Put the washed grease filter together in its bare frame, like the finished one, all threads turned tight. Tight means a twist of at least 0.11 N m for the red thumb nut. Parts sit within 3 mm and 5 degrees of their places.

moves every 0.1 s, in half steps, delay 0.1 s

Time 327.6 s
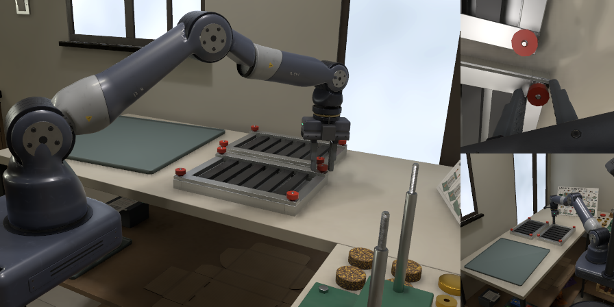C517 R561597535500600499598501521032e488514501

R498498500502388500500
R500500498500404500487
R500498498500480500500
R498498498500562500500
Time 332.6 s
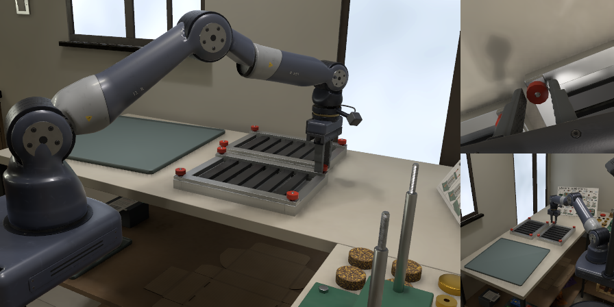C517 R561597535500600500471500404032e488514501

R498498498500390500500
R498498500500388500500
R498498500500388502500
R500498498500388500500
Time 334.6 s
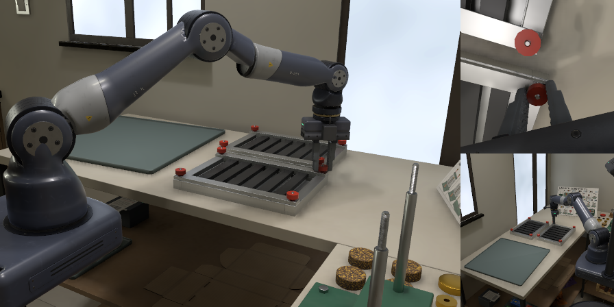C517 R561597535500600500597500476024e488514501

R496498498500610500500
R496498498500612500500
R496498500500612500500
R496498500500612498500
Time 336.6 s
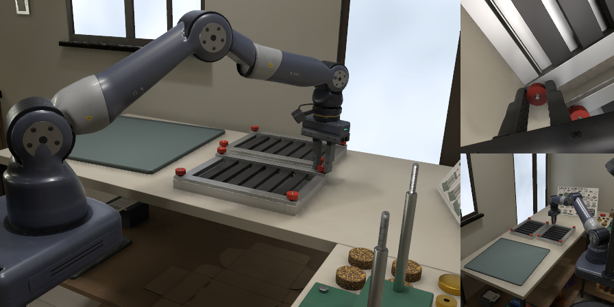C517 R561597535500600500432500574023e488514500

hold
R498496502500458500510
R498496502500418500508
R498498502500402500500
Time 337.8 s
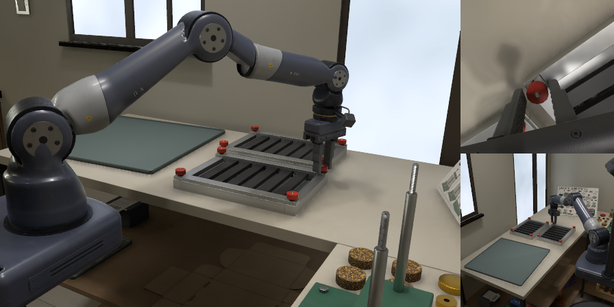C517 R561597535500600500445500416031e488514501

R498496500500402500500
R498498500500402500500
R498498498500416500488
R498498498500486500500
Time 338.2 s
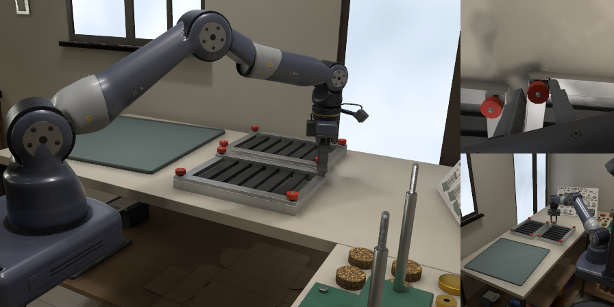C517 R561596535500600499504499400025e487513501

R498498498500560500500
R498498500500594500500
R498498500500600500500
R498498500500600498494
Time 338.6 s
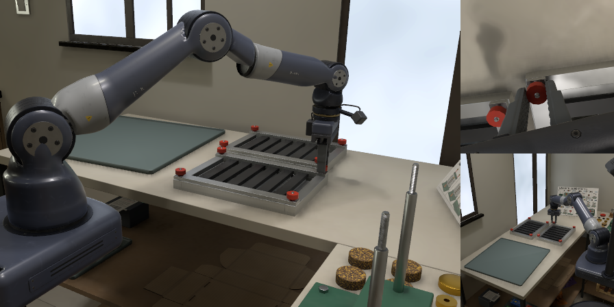C517 R561596535500600500441500419024e488514501

R498498500500598498500
R498498500500572500500
R498498500500546500500
R498498500500532500500
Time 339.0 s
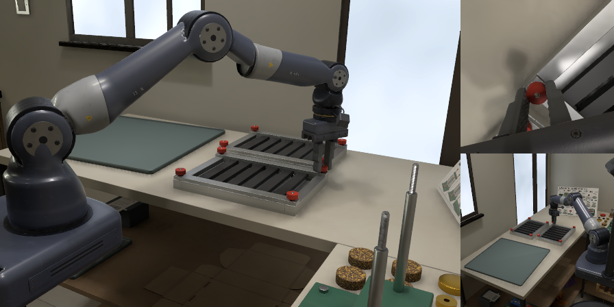C517 R561596535500600499410500456023e488514501

R498498500500528500500
R498498500500528500500
R498498500500528500500
R498498500500528498500
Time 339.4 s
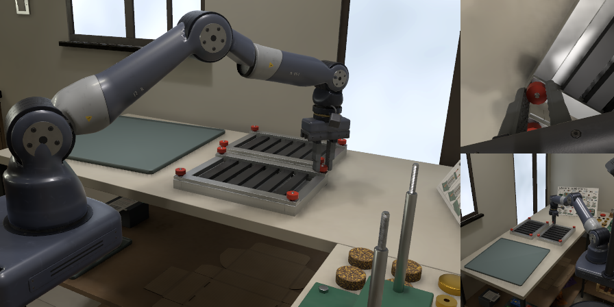C517 R561596535500600499403500476023e488514501

R498498500500528498500
R498498500500500500500
hold
hold
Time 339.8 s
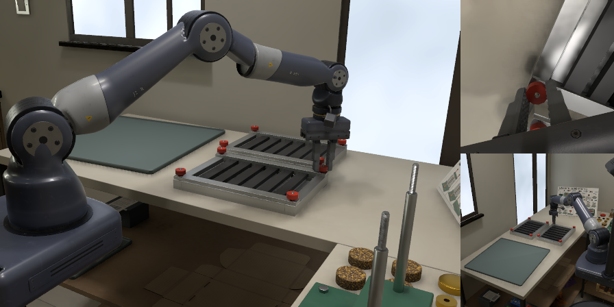C517 R561597535500600499402500479024e488514501

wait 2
R498498498500500500500
R498498498500508500500
R498498498500516500500
R498498498500514500500
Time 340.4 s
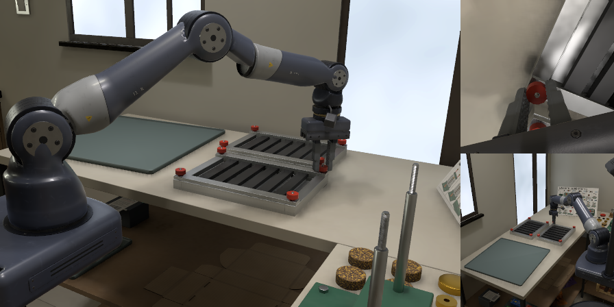C517 R561597535500600499401500484023e488514501

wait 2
R498498498500502500500
hold
R498498498500508500500
R498498498500520500500
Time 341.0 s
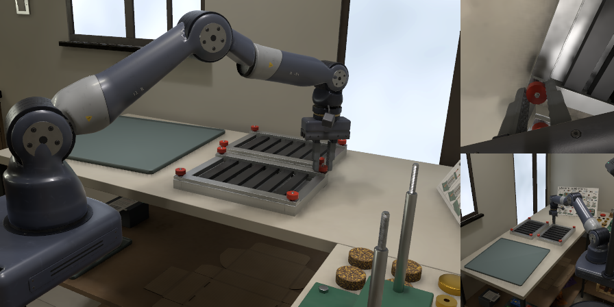C517 R561597535500600499401500487023e488514501

R498498498500524500500
R498498498500500500500
hold
hold
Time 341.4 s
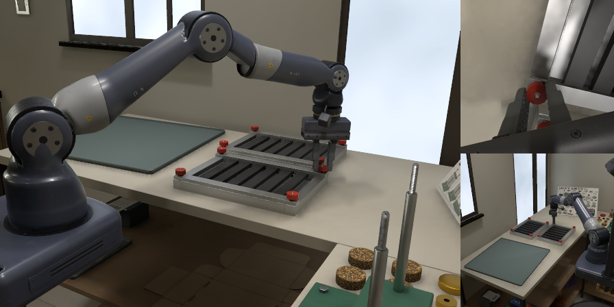C517 R561597535500600499400500493024e488514501

hold
hold
R498498500500500500500
R498498500500508500500
R498498500500516500500
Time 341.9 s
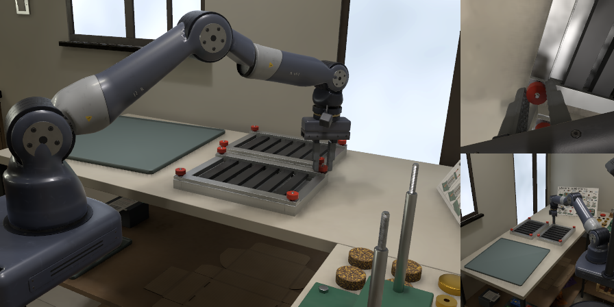C517 R561597535500600499400500495024e488514501

R498498498500514500500
R498498498
hold
hold
R498498498500502500514
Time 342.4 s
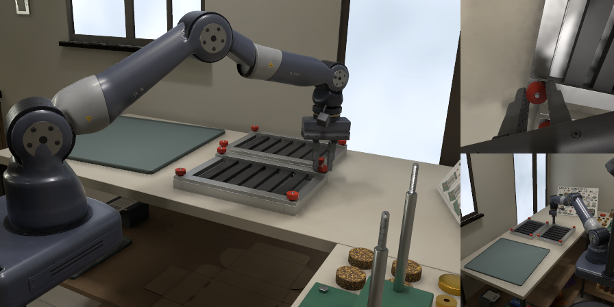C517 R561597535500600499400500500024e488514501

hold
hold
hold
R498488500
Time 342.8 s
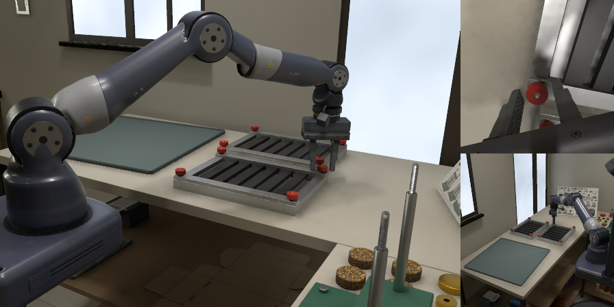C517 R561597535500600499400500501038e488514501

R498470500
R494446498
R488428494
R476420488500500500522
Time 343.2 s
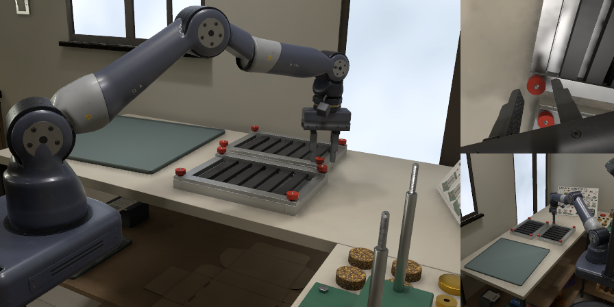C517 R560586535500600499400500501038e485509500

R462420482
R452426478
R446438475
R450454475
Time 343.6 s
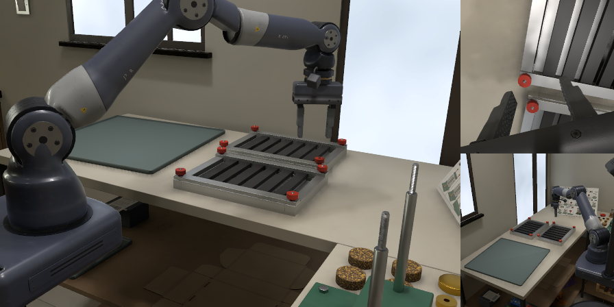C517 R551571530500600499400500501060e476495495

R460466482
R474480488
R488490494
R498496498
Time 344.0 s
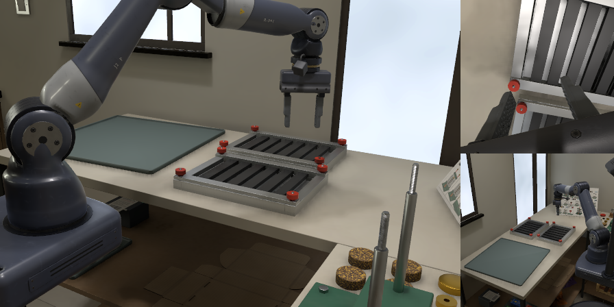C517 R545566527500600499400500501060e471489493

hold
hold
hold
hold
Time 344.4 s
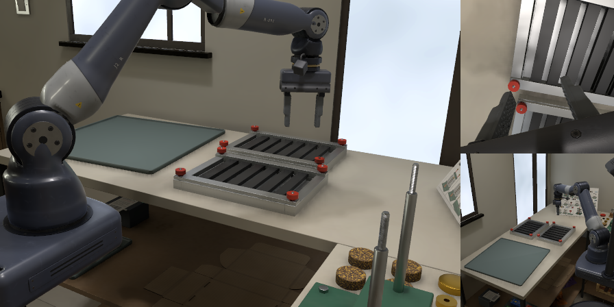C517 R545566528500600499400500501060e471489493

hold
hold
hold
hold
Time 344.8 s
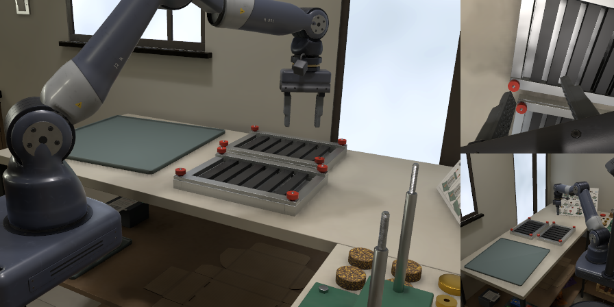C517 R545566528500600499400500501060e471489493

hold
hold
hold
hold
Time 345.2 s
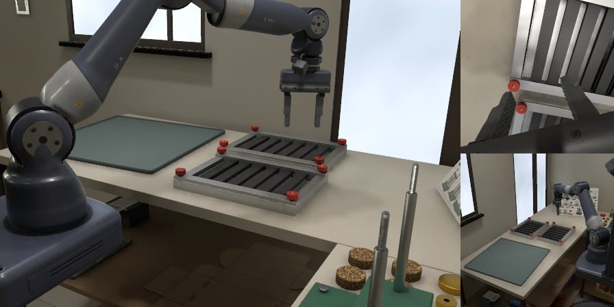C517 R545566528500600499400500501060e471489493

done
